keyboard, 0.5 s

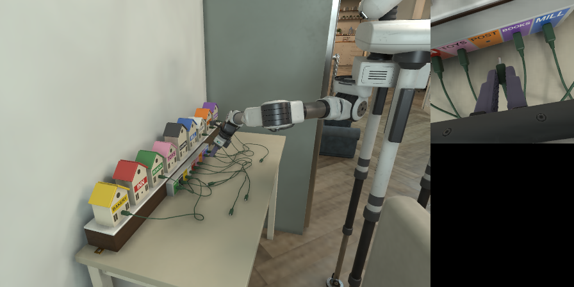R -28 580 1217, -47 86 19, 37 0 93, 12. Base. Camera 642, -1 40 92, 100 3 0

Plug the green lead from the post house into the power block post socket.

> a21 f20 s2 q2 x12
